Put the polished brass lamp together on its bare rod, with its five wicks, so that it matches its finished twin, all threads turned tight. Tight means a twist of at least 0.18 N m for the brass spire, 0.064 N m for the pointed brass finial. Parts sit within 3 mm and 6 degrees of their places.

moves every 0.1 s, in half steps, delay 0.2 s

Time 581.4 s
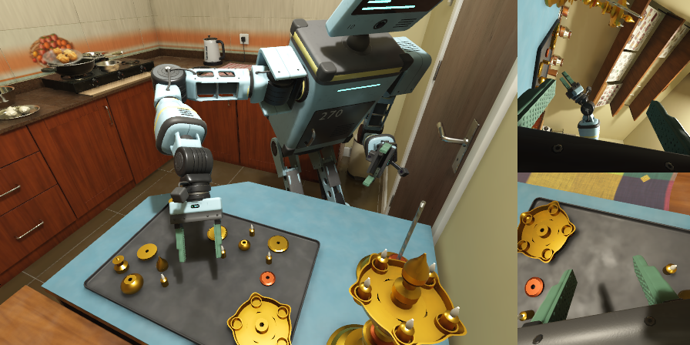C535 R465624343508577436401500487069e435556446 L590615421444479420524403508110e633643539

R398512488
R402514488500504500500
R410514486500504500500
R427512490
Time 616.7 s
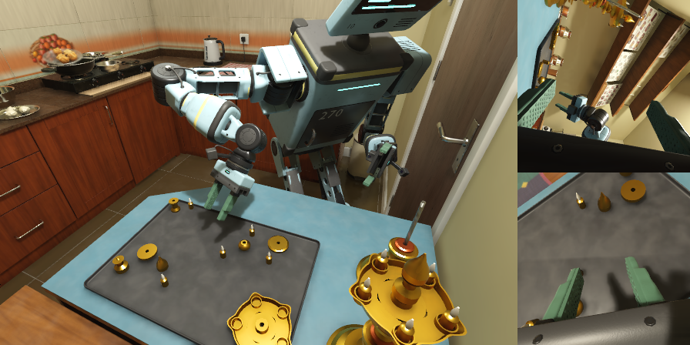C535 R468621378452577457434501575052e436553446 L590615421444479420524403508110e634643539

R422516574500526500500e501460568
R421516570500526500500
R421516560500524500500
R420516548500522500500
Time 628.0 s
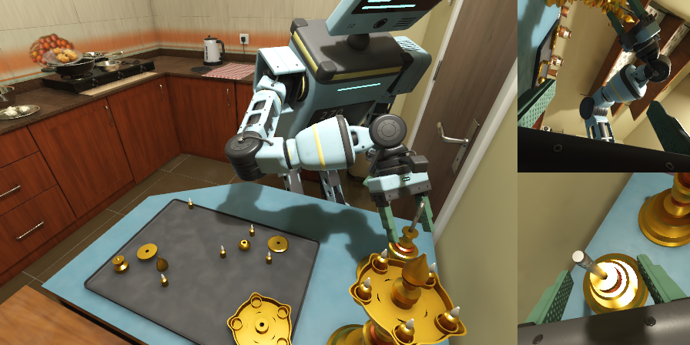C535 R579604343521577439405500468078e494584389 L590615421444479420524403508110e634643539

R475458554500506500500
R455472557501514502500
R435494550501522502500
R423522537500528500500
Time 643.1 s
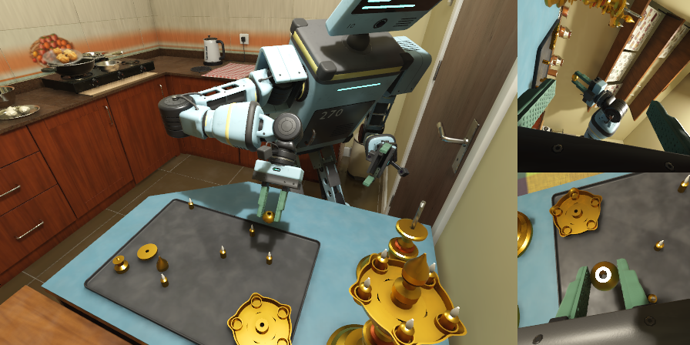C535 R508611362478577440406500535033e446570422 L590615421444479420524403508110e634643539

R594446471500472500500
R594446471500472500500
R594446473500472500500
R594446473499472498500
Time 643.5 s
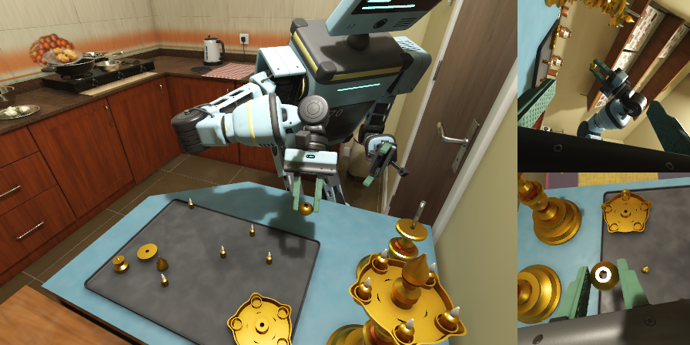C535 R529599356490577437401500515033e459575408 L590615421444479420524403508110e634643539

R594446473499472498500
R592446474498474501500
R594446473498472501500
R594448473499472498500
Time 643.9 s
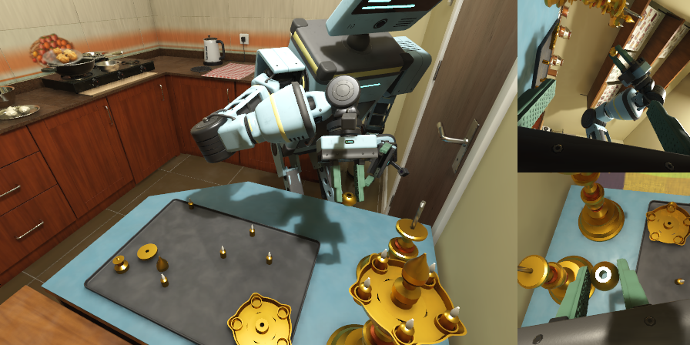C535 R552586349505577436400500492033e478574394 L590615421444479420524403508110e634643539

R590458474499474498500
R583474478499478498500
R572494481500484500500e550490485
R554506484498490501500
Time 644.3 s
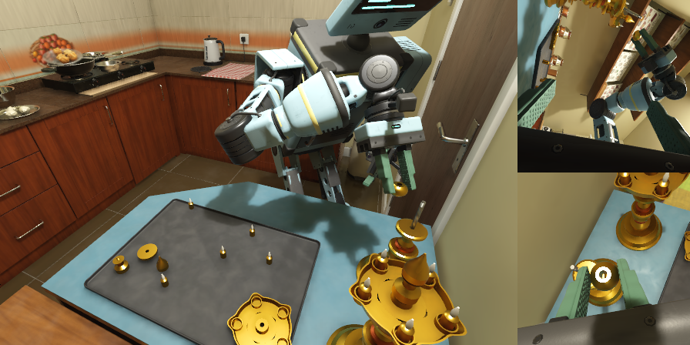C535 R569578344516577438403500475033e490571388 L590615421444479420524403508110e634643539

R532508489498494499500
R514506496
hold
hold
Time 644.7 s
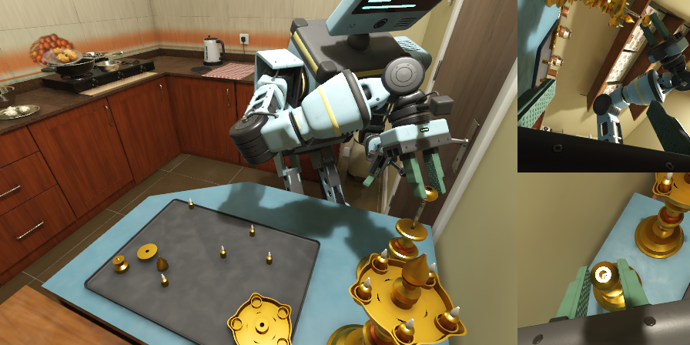C535 R579579342520577439405500468033e499570386 L590615421444479420524403508110e634643539

hold
R500502500
R498506501
R498510501
R500510500
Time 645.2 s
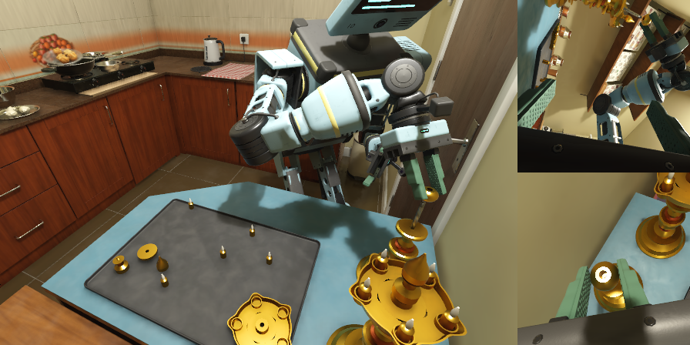C535 R579579342520577439405500468033e499571386 L590615421444479420524403508110e634643539

R500510500
R500510500
R500508500
hold
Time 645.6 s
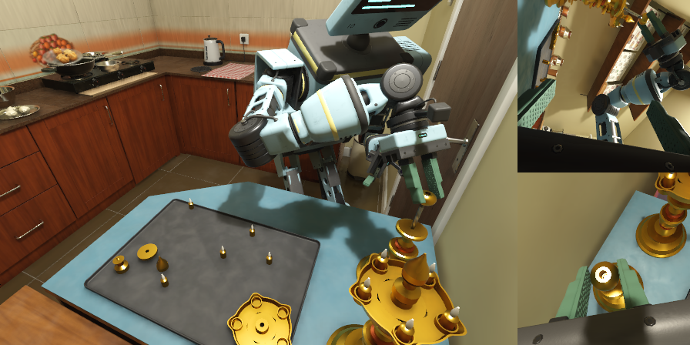C535 R579582342520577439405500468033e498572386 L590615421444479420524403508110e634643539

hold
hold
R498518501
R498540501
R500558500
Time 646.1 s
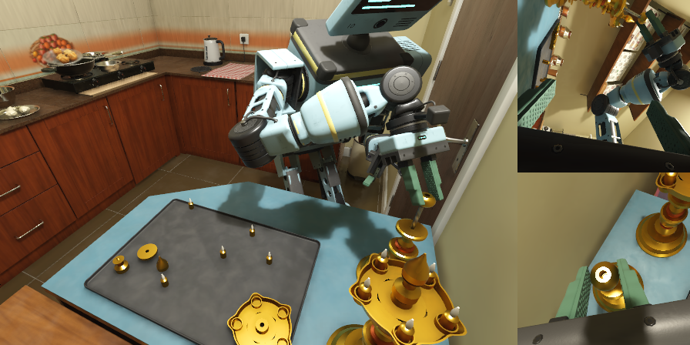C535 R579583342521576439405500468033e498573386 L590615421444479420524403508110e634643539

R500564500
R500554500
R500536500
R500516500
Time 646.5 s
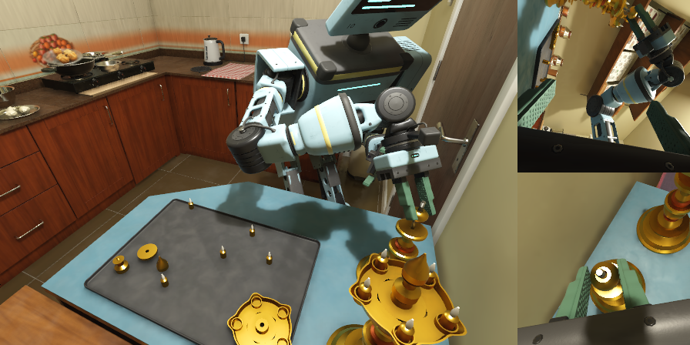C535 R579595342520577439405500468033e496579388 L590615421444479420524403508110e634643539

R500504500
hold
hold
R500500500500500500537
hold
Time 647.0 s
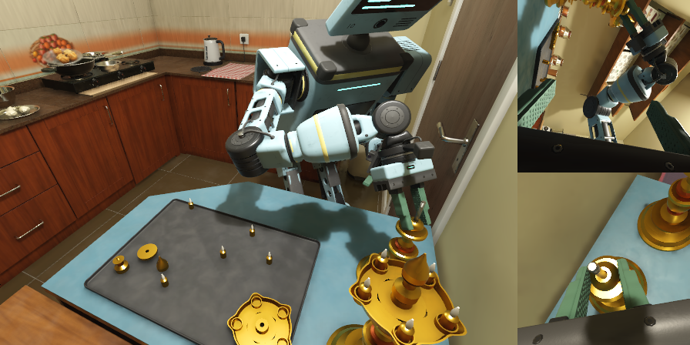C535 R579598342521576439405500468033e495580388 L590615421444479420524403508110e634643539

hold
hold
hold
hold
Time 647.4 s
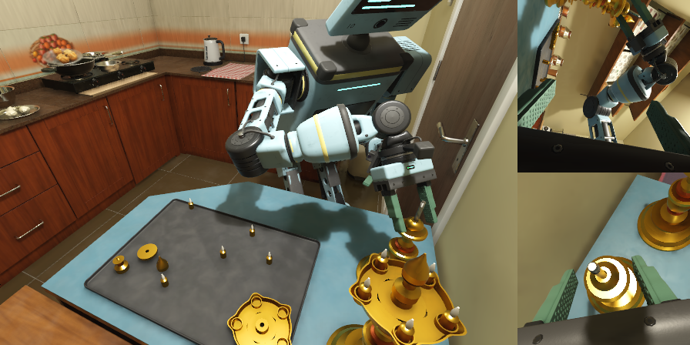C535 R579598342521576439405500468070e495580388 L590615421444479420524403508110e634643539

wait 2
R498492507
R493482520
R485468539
R479456555
R461458556501502502500
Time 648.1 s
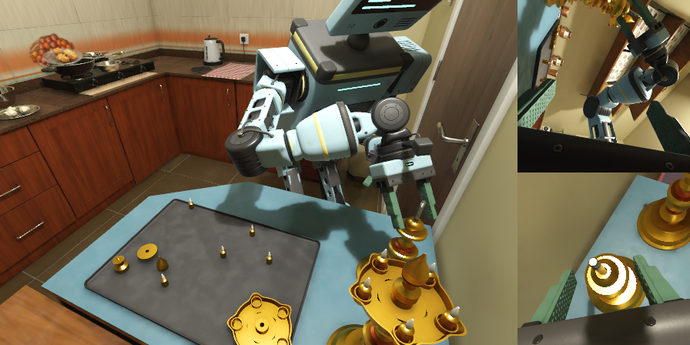C535 R579596344521576439405500468070e495580388 L590615421444479420524403508110e634643539

R435476546501504502500
R413498531502506499500e415490531
R399518516502506499500
R392530507500506500500
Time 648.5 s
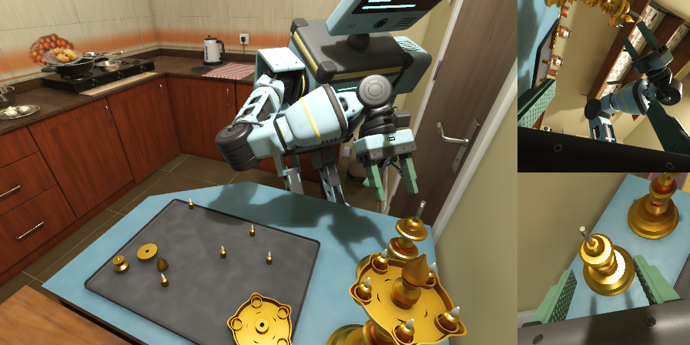C535 R568589355519576438405500470070e482576392 L590615421444479420524403508110e634643539

R394532505500508500500
R396532505501508502500
R395530503501508502500
R393530503502508499500
